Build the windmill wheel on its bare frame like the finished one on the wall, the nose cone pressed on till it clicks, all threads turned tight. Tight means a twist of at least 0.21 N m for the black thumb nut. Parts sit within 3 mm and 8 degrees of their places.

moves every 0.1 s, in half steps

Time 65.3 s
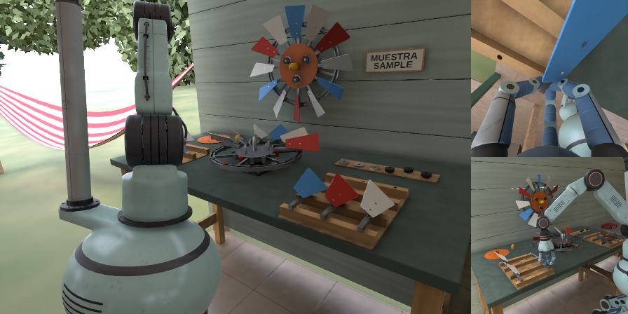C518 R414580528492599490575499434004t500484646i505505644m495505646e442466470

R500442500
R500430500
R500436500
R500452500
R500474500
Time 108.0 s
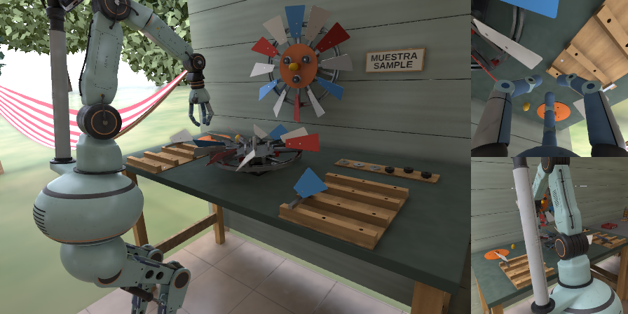C518 R459555562504600507418499557029t500477646i519511647m481511646e400446512

R560502386498574506500
R562502380497580507500
R561502377497580507500
R564500374495582507500
R563500376494582504500
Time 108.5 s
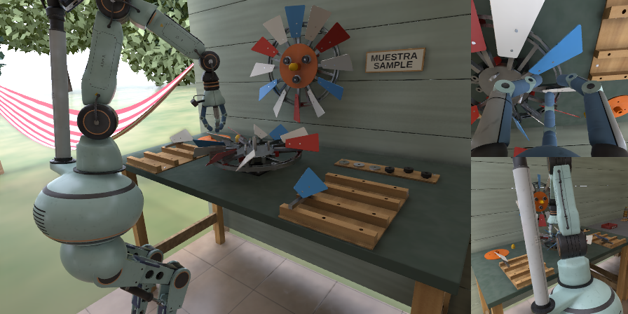C518 R477555528501600504483496598029t500477646i519511647m481511646e405446509

R563502376494582504500
R563502376494580504500
R563502376494580504500
R566502375493582502500
R565502377493582502500
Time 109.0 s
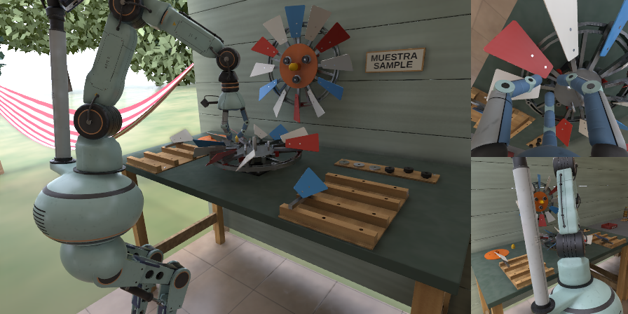C518 R493555494498600500556501583029t500477646i519511647m481511646e419451503

R563502376493580502500
R563502376491580501500
R563502376491580501500
R563502376491582501500
R562502378490580498500
